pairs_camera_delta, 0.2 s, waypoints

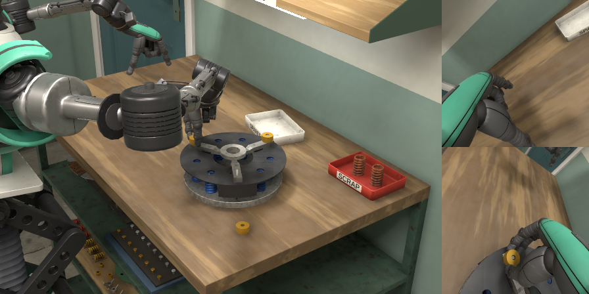R -60 -23 1491, -1 88 47, -23 -46 86, 19, tips 13 28 124, 24 62 126, 6 62 125, -10 42 57, -22 41 52. L -193 -220 1736, 1 88 48, -83 27 -48, 72, tips 16 13 123, 15 -106 124, 6 -43 74, -10 -40 66, -22 -39 59. Base. Camera 796, 0 -87 -48

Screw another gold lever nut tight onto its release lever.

R: position x=-2 y=+2 z=+1 rotation rx=-0.4 ry=+20.2 rz=+10.9 grip=-14 thumb thumb_x=+6 thumb_y=+17 thumb_z=-4 index index_x=-2 index_y=-8 index_z=-3 middle middle_x=-1 middle_y=-8 middle_z=-3 ring ring_x=+0 ring_y=+1 ring_z=-1 little little_x=+0 little_y=+1 little_z=-1 | L: position x=+0 y=+0 z=+0 rotation rx=-0.3 ry=+0.1 rz=+0.0 grip=-1 thumb thumb_x=+0 thumb_y=+0 thumb_z=+0 index index_x=+0 index_y=+0 index_z=+0 middle middle_x=+0 middle_y=+0 middle_z=+0 ring ring_x=+0 ring_y=+0 ring_z=-1 little little_x=+0 little_y=+0 little_z=-1 | base forward=+0 left=+0 turn_left=+0.0
